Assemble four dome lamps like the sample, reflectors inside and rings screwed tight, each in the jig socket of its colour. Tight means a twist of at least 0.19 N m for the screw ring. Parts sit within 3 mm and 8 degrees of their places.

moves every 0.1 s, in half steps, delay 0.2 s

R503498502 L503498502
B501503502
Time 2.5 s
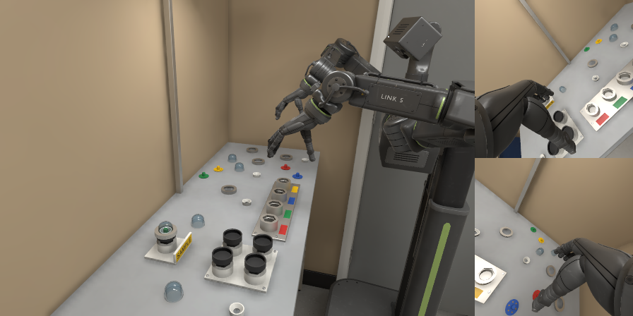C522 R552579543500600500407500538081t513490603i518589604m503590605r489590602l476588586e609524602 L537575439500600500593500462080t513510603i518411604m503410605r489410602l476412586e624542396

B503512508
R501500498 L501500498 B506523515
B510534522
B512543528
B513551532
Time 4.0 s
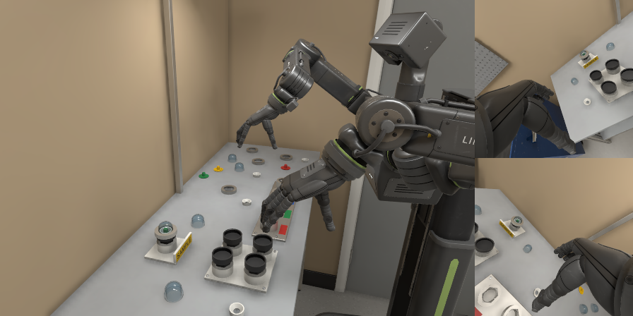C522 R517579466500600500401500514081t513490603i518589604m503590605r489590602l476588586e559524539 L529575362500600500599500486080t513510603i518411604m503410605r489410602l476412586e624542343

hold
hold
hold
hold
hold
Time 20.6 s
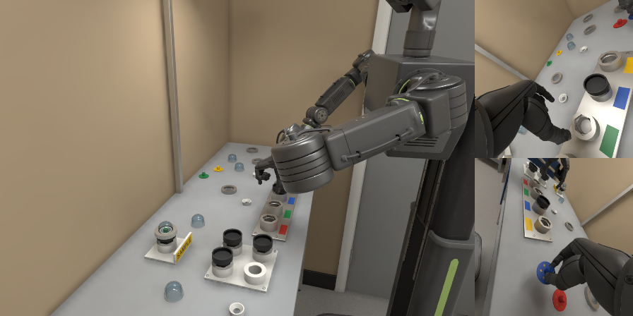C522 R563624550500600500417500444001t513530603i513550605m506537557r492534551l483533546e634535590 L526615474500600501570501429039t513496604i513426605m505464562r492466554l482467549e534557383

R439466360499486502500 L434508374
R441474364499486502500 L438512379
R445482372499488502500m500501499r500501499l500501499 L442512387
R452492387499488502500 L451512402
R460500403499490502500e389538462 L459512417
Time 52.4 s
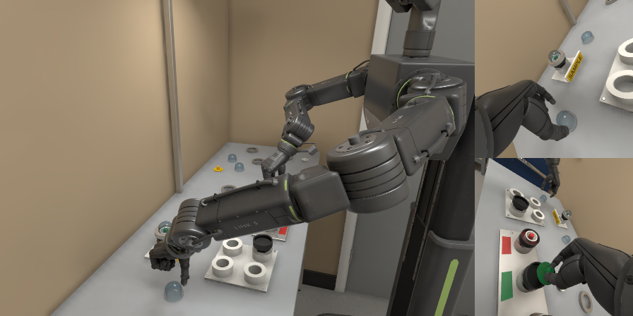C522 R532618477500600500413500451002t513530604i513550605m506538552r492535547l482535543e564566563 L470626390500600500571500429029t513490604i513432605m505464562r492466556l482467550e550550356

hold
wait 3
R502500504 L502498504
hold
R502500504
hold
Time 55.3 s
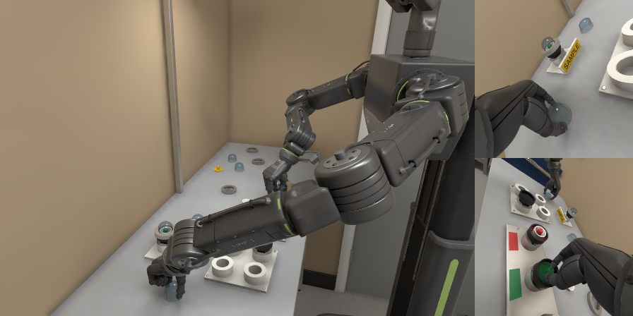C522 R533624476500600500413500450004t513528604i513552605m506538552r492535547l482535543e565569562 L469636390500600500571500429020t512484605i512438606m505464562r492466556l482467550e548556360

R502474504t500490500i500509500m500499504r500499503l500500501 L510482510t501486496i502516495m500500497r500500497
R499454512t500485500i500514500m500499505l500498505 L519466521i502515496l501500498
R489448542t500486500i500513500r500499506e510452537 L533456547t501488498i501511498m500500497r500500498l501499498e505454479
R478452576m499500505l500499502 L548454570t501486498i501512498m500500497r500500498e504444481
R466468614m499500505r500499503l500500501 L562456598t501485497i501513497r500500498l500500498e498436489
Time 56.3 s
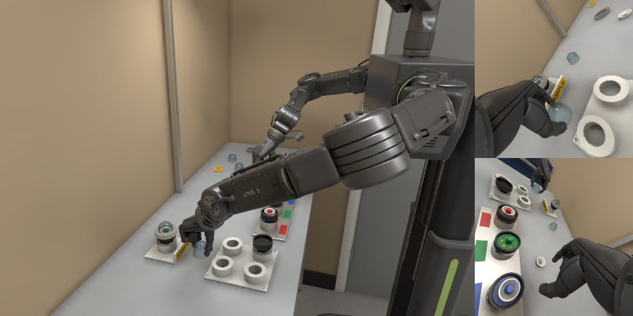C522 R524615503500600500413500450030t512510604i513568605m505537562r492534554l482533548e577555579 L484624414499600499571500429019t513483604i512439605m506464555r492466550l482466545e548541356

R454520650l500500501 L603472606t501485497m500499499r499499499l500499499
R454522650 L608474600
R455526641 L609480591
R458526631 L604484582
R464524615 L592490571r500499499l500499499
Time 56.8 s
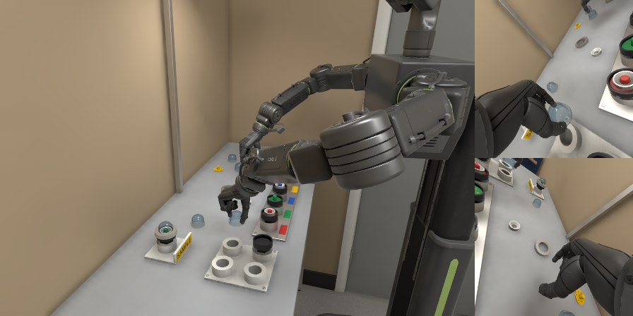C522 R514619536501600500413500450030t512510604i513568605m505537562r492534556l482533550e590547587 L505617438500600499571500429019t513483604i512439605m506463553r491466548l482466544e547542357

R469524599 L580494559
R477522578 L566500549
R483518560 L550502540
R489512539 L534504528
R493508522 L523504517t500487498i502514497r500499499
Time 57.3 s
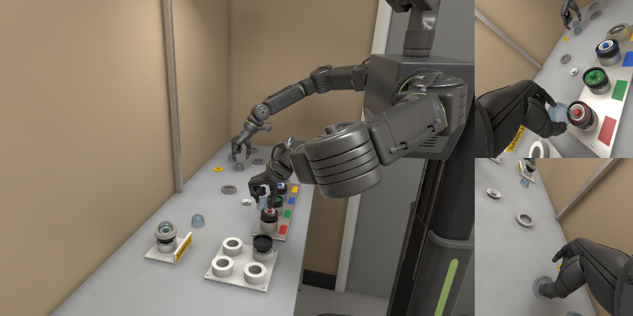C522 R506625559501600500413500450030t512510604i513568605m505537562r492534556l482533550e591548587 L523616452500600500571500429019t513483604i512439605m506463553r492465547l482465543e544548363

R497504510 Lt500492499i502509499
Lt500493499i501507499r500499500l500500501
Lm500500501r500500501l500501501
hold
L501500498r500500501
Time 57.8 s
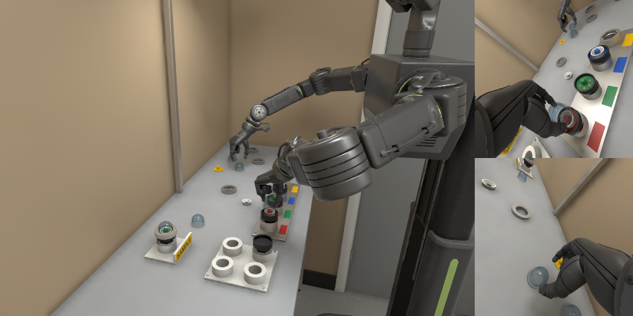C522 R505626564500600500413500450030t512510604i513568605m505537562r492534556l482533550e590550586 L527617455500600500571500429020t512484605i513439606m506463553r492464547l482465543e542551366

hold
hold
R502498497 L502500497
R502498494 L501502496
hold
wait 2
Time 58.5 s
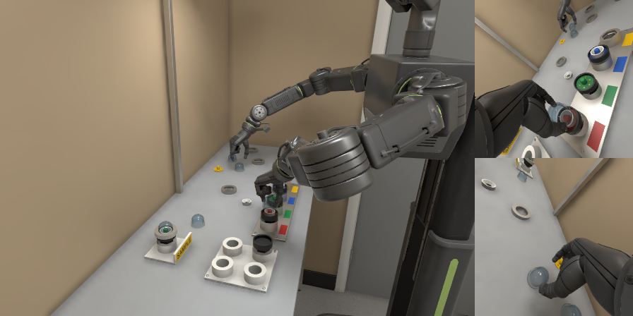C522 R505626564500600500413500450030t512510604i513568605m505537562r492534556l482533550e590550586 L526617455500600500571500429020t512484604i513439606m505463554r492464548l481466544e542551366

hold
R503510500 L504508498
R503522500 L504518498
R503532500 L502526497
R503534500 L502526497
R502532497 L502522497
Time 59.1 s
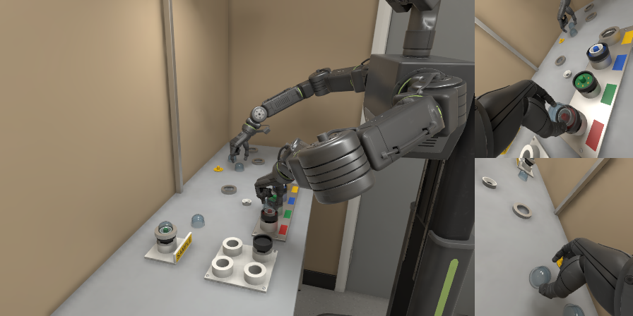C522 R505629563500600500413500450030t512510604i513568605m505537562r492534556l482533550e590551586 L527619455500600500571500429020t512484604i513439606m505463554r492464548l481466544e542552366

R503526500 L504514498
R503518500e489506494 L501508498
R501510498
hold
Lt501491498i501509498
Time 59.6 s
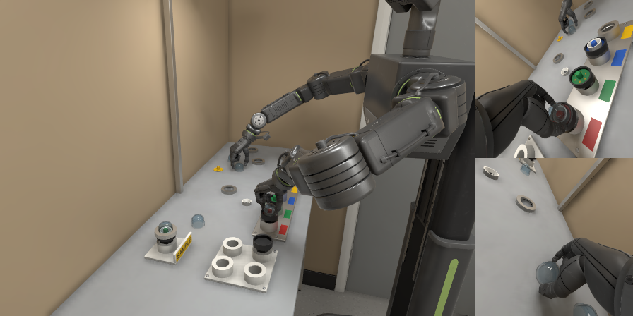C522 R505635564500600500413500450030t512510604i513568605m505537562r492534556l482533550e588554584 L527623455500600500571500429020t512484604i512439606m505463554r492464548l481466544e543555366

Lt501489498i501511498
Lt501487498i502512498m500500499r500500499
Lt501486498i502513497
Rt500503500i499497500 Lt501489498i502511498
Rt500509500i499491500 Lt500497499i500504499
Rt500512500i500488500 L503500500t500501500i499499500m500500501r500500501
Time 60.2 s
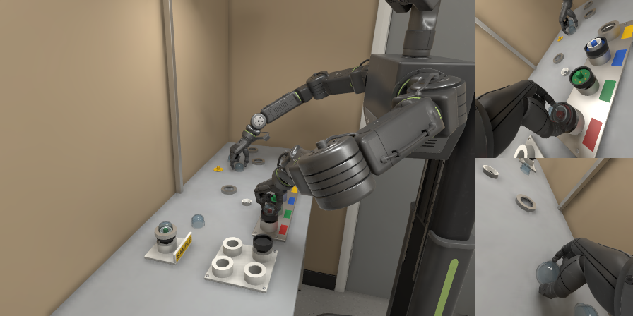C522 R505636564500600500413500450030t512510604i513568605m505537562r492534556l482533550e587554584 L527623455500600500571500429020t512484604i513439606m506463553r492464548l481466544e543555366

Rt500511500i500489500 Lt500501500i499498500
Rt500501500i500498500 Lt500502500i500498500
Rt501506498i501493498m500500499r500500498l500500499 Lt500502500i500498500
R502494497t501512497i502487497m500500497l500500498 L501496498t500505500i500494500m500500501r500500501l500500501
R508480489t501515497i502486497r500500497 L501484498t500510500i500489500m500501504l500500502
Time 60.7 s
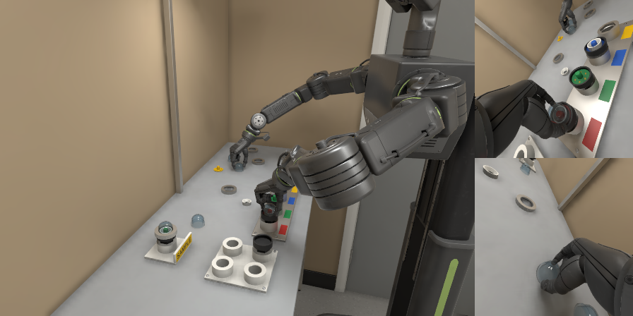C522 R505636563500600500413500450021t512516605i512562606m505537562r492534556l482533550e587554584 L527623455500600500571500429023t512486604i512437605m505463554r492464548l481466544e542555366

R514462478500498500500t501516497i502485497m500500497l501500498 L502472497i500490500m500501506r500503503l500501503
R527450453499494502500m500500497r499500498l501500498 L502456494m500500506r500502504e498470493
R539446427500490500500r499500498 L501446488t501502500m500500504r500501502l501502503e502462484
R551444401500488500500i502484496m500500497r500500498l500500498 L497448470r500500502e514458471
R561444384500486500500 L492456450m500500501r500500502l501501502e533462452
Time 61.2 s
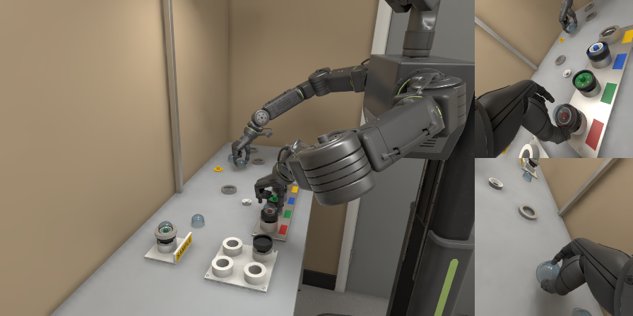C522 R508630559500600500414500449019t513517604i513561605m505537557r492534552l483533547e590551586 L527618454500600500571500429038t512496604i512426606m505464560r492466552l481467547e542552365

R568446374500486500500m501500498r500500498l500500498 L487474430m500500501e548470441
R570450368498486499500m501500498r500500498 L487492420r500500502l500500501e557478440
R570456365498486499500 L486508418e560484442
R570462365498484499500m500501498r500501498l500501499 L485516419e560490450
R568470371498484499500 L486522425r500500501l500499501e556492454
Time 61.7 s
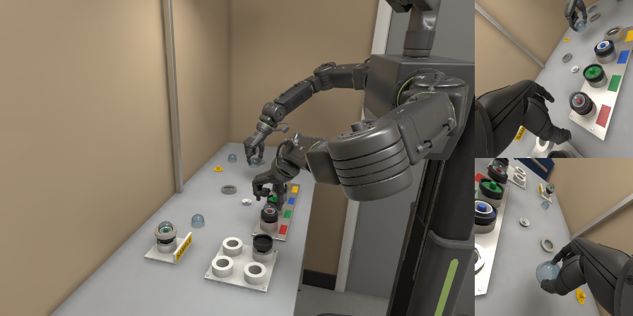C522 R521618533500600501420500440019t513517605i513561605m506537554r492534549l482533545e595546588 L524611442500600500571500429039t513496604i512426606m505464562r492466554l482468549e550545355

R564480380498486499500 L487526430e549496464
R559492394498488499500 L491526441e539498474
R549502410498490499500r500501499l500501499 L492524450e530496480
R540510430499492502500 L494522461
R530516445500494500500 L496520472
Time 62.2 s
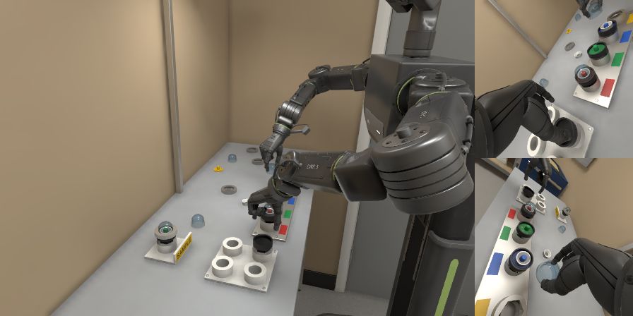C522 R534614507500600501426500433020t513517605i513561605m506538552r492535548l482534544e589548586 L521616427500600500571500429039t513496604i512426606m505464562r492466555l482467550e562543346

R522516464498496499500 L499514482
R513514480498496499500 L500508490
R507508490 L501504496
hold
hold
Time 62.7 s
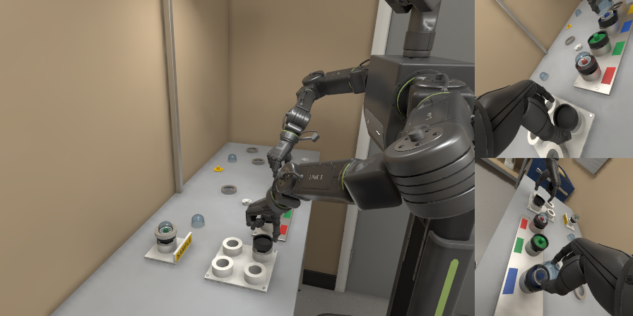C522 R539617498500600500429500430020t513517605i513561605m506538552r492536547l482535543e583554582 L520620421500600500571500429039t513496604i512426605m505464562r492466555l482467550e565543344

hold
hold
hold
R502498504
R502500504 L503498502
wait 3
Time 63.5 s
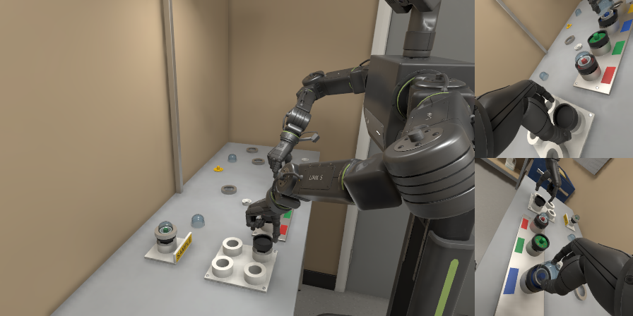C522 R539617498500600500429500429020t513517605i513561605m506538552r492536547l482535543e583554582 L520620421500600500571500429039t513496604i512426606m505464562r492466555l482467550e565543344

R502508501 L500510500
R503518502 L500522500
R503526502 L500530500
R503526502 L500528503
R503520500 L502522501
R503514500 L502516501
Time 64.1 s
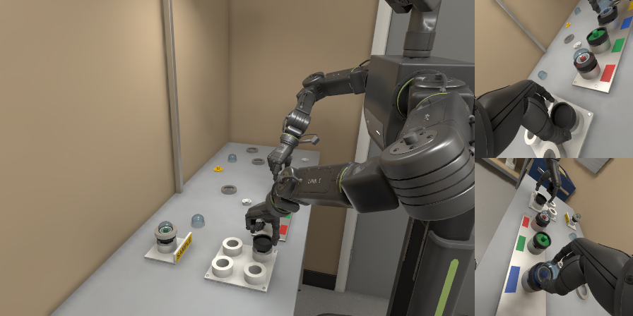C522 R540620498500600500429500429020t513517605i513561605m506538552r492536547l482535543e583555582 L520623421500600500571500429039t513496604i512426606m505464562r492466555l482467550e564545344

hold
hold
R502500501
hold
hold
